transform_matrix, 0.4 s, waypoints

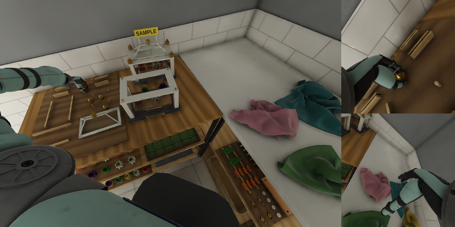R 427 -299 287, 0 0 -100, 98 20 0, 81, tips 13 -10 103, 18 89 104, 3 90 105. L 447 701 23, 0 0 -100, -83 -56 0, 16, tips 13 -25 104, 21 -53 105, 6 -53 106. Base. Head 20 47. Camera 154 28 494, 50 23 -83, 34 -94 -6
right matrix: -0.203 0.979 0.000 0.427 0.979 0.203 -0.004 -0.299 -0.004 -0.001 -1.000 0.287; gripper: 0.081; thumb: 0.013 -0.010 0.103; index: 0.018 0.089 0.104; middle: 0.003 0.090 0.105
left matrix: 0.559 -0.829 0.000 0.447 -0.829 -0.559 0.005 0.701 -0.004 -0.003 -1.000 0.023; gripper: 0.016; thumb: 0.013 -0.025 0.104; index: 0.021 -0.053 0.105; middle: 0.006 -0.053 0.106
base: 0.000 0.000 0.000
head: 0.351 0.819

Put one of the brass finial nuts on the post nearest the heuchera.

right matrix: -0.203 0.979 -0.001 0.427 0.979 0.203 -0.002 -0.299 -0.002 -0.001 -1.000 0.287
left matrix: 0.559 -0.829 0.000 0.450 -0.829 -0.559 0.004 0.697 -0.003 -0.003 -1.000 0.037; gripper: 0.001; thumb: 0.015 -0.048 0.095; index: 0.018 -0.041 0.101; middle: 0.004 -0.041 0.100
head: 0.348 0.820
